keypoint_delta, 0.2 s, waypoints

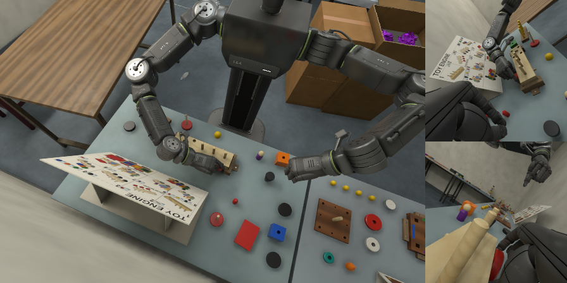R 58 766 290, 46 89 4, 84 -42 -35, 27, tips 11 13 104, 12 67 105, 5 38 53, -9 36 47, -18 35 43. L 271 595 211, 0 100 0, 100 0 -4, 0, tips 11 -32 104, 15 -40 105, 5 -37 57, -8 -35 51, -18 -33 46. Base. Camera 801, 5 89 46, 100 -6 0

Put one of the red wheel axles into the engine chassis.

R500500500511494495489505504t500499500i500501500m500500501r500500500l500500500 L500500500t501497499i500499500m500500500r500500500l500500501
